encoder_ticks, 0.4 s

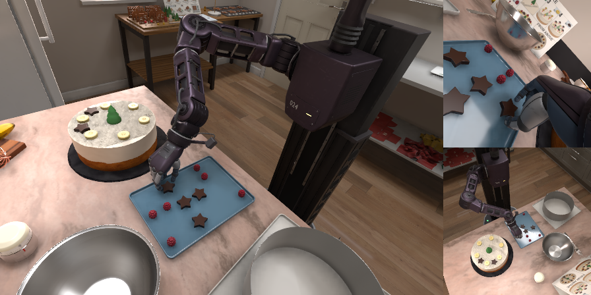R joints 103 27 -122 101 54 -46 79, 560 -30 24, 3 1 -100, 96 29 3, 19, tips 12 18 105, 13 62 105, 5 36 62, -9 34 55, -18 33 50. Torso joints 613. Base. Camera 705 366 527, -47 -59 -66, -83 54 11
3221,2352,665,3194,2661,1525,2944,19,12,18,105,13,62,105,5,36,62,-9,34,55,-18,33,50,613,0,0,2048

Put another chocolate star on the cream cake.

3209,2352,665,3191,2647,1526,2950,9,12,25,105,13,56,105,5,36,62,-9,34,55,-18,33,50,613,0,0,2048
